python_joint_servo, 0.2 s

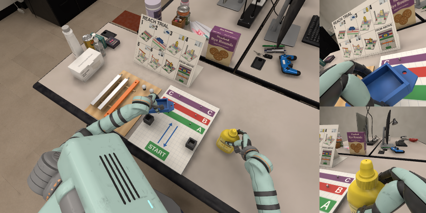R joints 21 46 -18 107 62 -53 73, 535 -205 119, 15 69 -71, 98 -22 0, 45, tips 13 9 105, 17 66 105, 3 66 105. L joints 35 30 -26 106 44 -103 107, 551 177 104, 15 -26 -95, -87 -50 0, 62, tips 13 -3 105, 17 -77 105, 3 -77 105. Torso joints 242. Base. Camera 97 -126 975, 44 28 -85, 46 -89 -6
right.servo_j([0.374, 0.803, -0.314, 1.861, 1.088, -0.926, 1.282])
right.gripper.move(0.045)
right.move_thumb(0.013, 0.009, 0.105)
right.move_index(0.017, 0.066, 0.105)
right.move_middle(0.003, 0.066, 0.105)
left.servo_j([0.605, 0.528, -0.457, 1.853, 0.761, -1.806, 1.872])
left.gripper.move(0.062)
left.move_thumb(0.013, -0.003, 0.105)
left.move_index(0.017, -0.077, 0.105)
left.move_middle(0.003, -0.077, 0.105)
torso.move(0.242)
base.move(0.000, 0.000, 0.000)

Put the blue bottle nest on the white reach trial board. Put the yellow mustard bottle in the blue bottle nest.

right.servo_j([0.374, 0.803, -0.313, 1.861, 1.090, -0.926, 1.282])
right.gripper.move(0.030)
right.move_thumb(0.016, 0.050, 0.092)
right.move_index(0.017, 0.038, 0.097)
right.move_middle(0.003, 0.050, 0.101)
left.servo_j([0.678, 0.528, -0.506, 1.753, 0.786, -1.643, 1.705])
left.gripper.move(0.047)
left.move_thumb(0.016, -0.045, 0.095)
left.move_index(0.017, -0.048, 0.101)
left.move_middle(0.004, -0.062, 0.103)
